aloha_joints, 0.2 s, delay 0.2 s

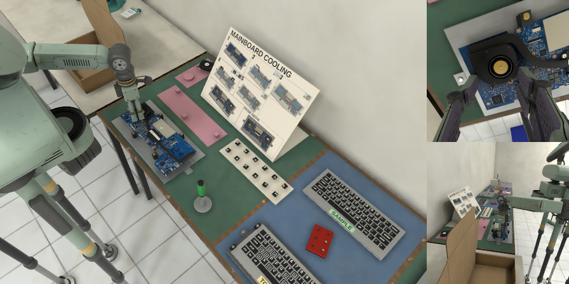R joints -104 106 83 137 73 83 -15, 493 173 55, -1 -2 -100, -31 -95 2, 56. Torso joints 616. Base. Camera 193 -644 974, 38 45 -81, 77 -64 0
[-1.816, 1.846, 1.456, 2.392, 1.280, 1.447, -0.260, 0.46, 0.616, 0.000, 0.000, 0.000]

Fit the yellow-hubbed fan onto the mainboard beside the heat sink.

[-1.816, 1.847, 1.457, 2.392, 1.280, 1.447, -0.260, 0.59, 0.616, 0.000, 0.000, 0.000]
